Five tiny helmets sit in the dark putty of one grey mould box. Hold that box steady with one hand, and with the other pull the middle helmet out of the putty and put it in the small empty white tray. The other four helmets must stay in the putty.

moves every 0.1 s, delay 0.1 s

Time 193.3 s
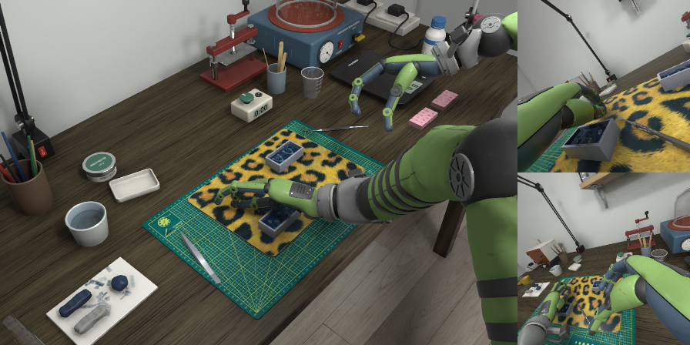C542 R553646449447564445428500569059t515504646i523578644m506578644e684588421 L498684417447583515581555478013t524416633i523404644m505372643e558582338

hold
Li500503500
Lt500499499
Lt501498498i499503500
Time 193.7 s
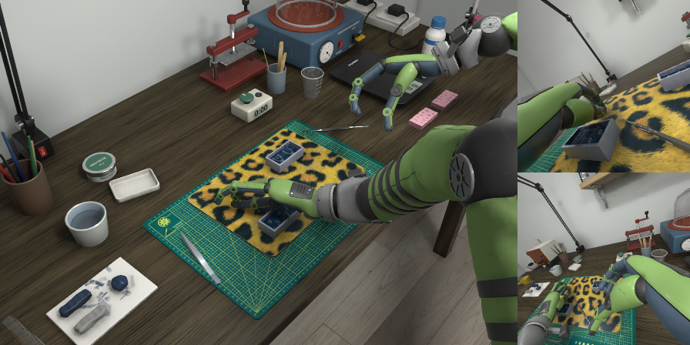C542 R553646449447564445428500569059t515504646i523578644m506578644e684588421 L498684417447583515580555478013t524416633i523405644m505372643e558582338

Lt501496497
Lt501493496
Lt501496498
Lt500497498
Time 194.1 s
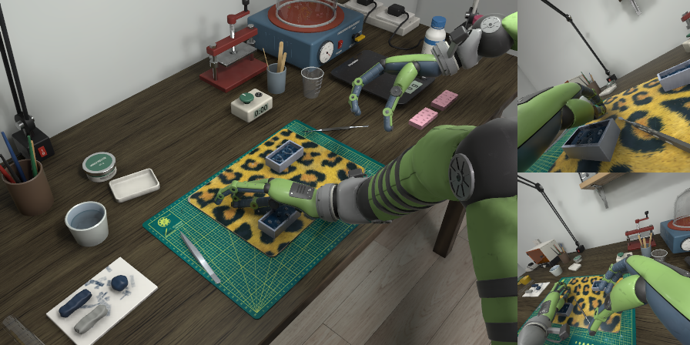C542 R553646449447564445428500569059t515504646i523578644m506578644e684588421 L498684417447583515580555478009t524413631i523405644m505372643e558582338

Lt499503501i501501500
Lt499504502i501500500
Lt500502501
Lt500500501
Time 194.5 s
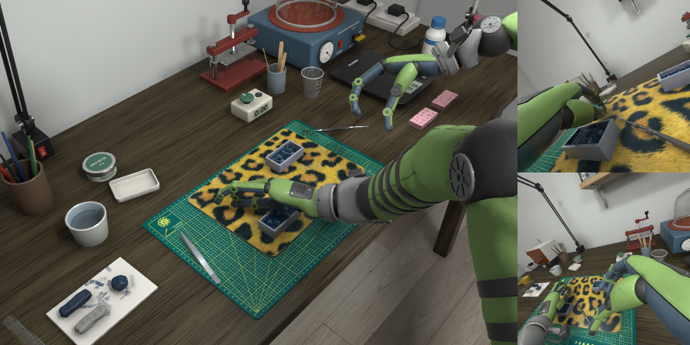C542 R553646449447564445428500569059t515504646i523578644m506578644e684588421 L498684417447583515580555478011t524414631i523405644m505372643e558582338

Lt501498499
hold
Lt500501500
Lt499502501
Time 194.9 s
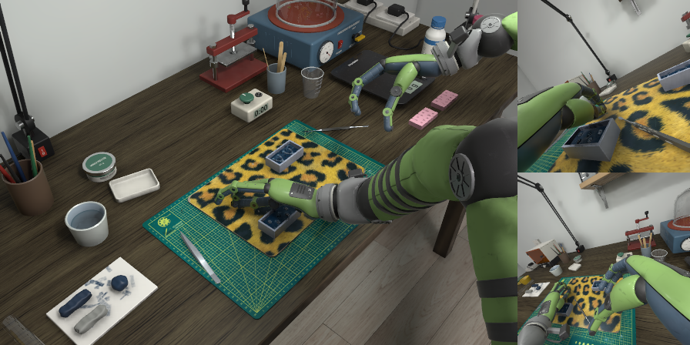C542 R553646449447564445428500569059t515504646i523578644m506578644e684588421 L498684417447583515580555478010t525413631i523404644m505372643e558582338

hold
Lt500500501
Lt500498499
Lt500498499
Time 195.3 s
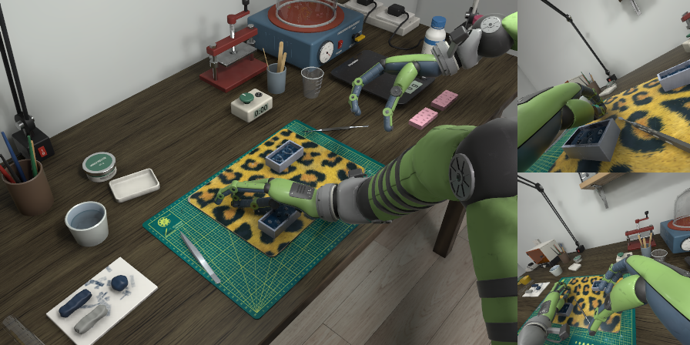C542 R553646449447564445428500569059t515504646i523578644m506578644e684588421 L498684417447583515580555478011t524414632i523404644m505372643e558582338

Lt500500501
Lt500502501
Lt500503502
Lt499505503
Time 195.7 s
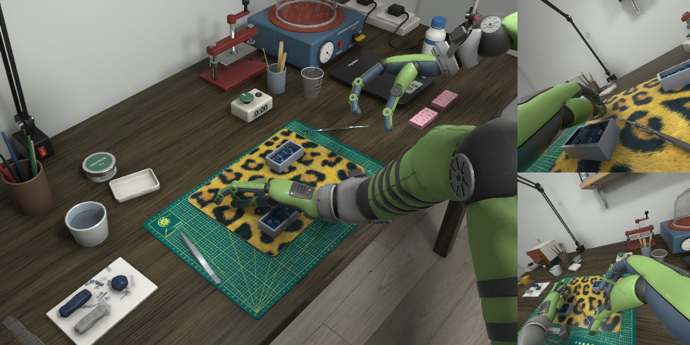C542 R553646449447564445428500569059t515504646i523578644m506578644e684588421 L498684417447583515580555478012t524415632i523404644m505372643e558582338

Lt499505503i499504500
Lt499505503i499506501
Lt499504502
L500500499i500505500
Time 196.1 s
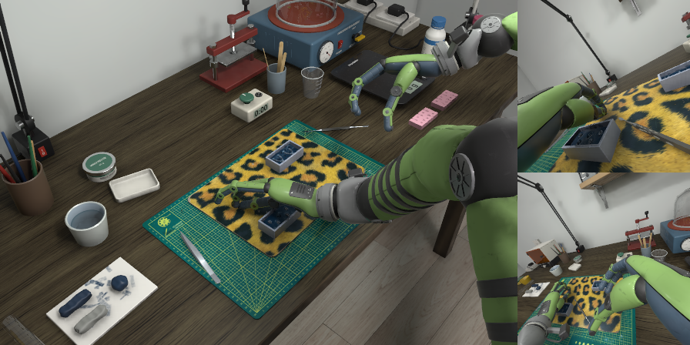C542 R553646449447564445428500569059t515504646i523578644m506578644e684588421 L498684417447583515580555479014t523418634i523407644m505372643e558582338

Lt499501500
Lt500495497i500503499
Lt501491494i500501499
Lt501492495
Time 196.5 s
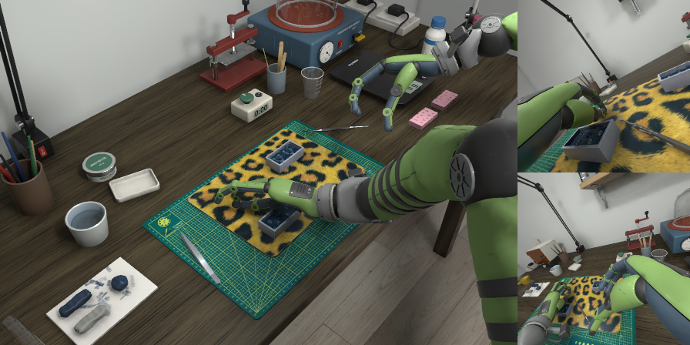C542 R553646449447564445428500569059t515504646i523578644m506578644e684588421 L498684417447583515580555478013t523418634i523407644m505372643e558582338

Lt502493496i501502500
Lt503495497i500504501
hold
Lt502499499i499505501
